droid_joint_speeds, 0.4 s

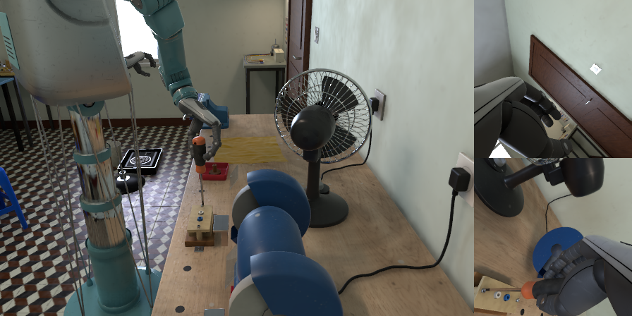R joints -17 89 -47 126 19 -88 121, 126 -533 196, -39 -25 -89, 47 -88 5, 22, tips 14 29 124, 21 64 125, 5 67 124. L joints 32 57 -98 118 -55 -94 114, 380 299 253, 71 25 -65, -64 -13 -75, 31, tips 15 -24 124, 21 -70 126, 4 -70 125. Torso joints 595. Base. Camera -321 -1303 577, 54 74 -41, 80 -59 -2

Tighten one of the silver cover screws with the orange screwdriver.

[0.12, -0.27, 0.55, -0.59, 1.17, -0.37, 0.30, 0.92, 0.004, 0.000, 0.000, 0.000, 0.000, 0.000, 0.000, 0.000, 0.000, 0.00, 0.00, 0.00, -0.01, 0.00, 0.00, 0.01, 0.68, 0.000, 0.000, 0.000, 0.000, 0.000, 0.000, 0.000, 0.000, 0.000, 0.003, 0.000, 0.000, 0.000]
